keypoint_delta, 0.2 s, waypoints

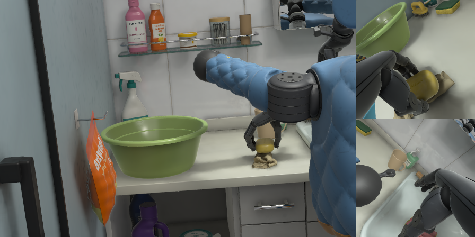R 437 313 1752, 0 100 0, -12 0 99, 96, tips 17 -13 122, 29 106 123, 6 107 125, -18 107 121. L 233 515 1778, -1 99 12, 98 3 -18, 54, tips 16 -11 124, 27 -82 124, 6 -82 124, -16 -81 121. Camera 567, -2 22 97, 100 8 0

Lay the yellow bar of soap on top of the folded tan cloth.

R500500500 L500515499486499501515500497t501487499i499509499m500503499r500501500
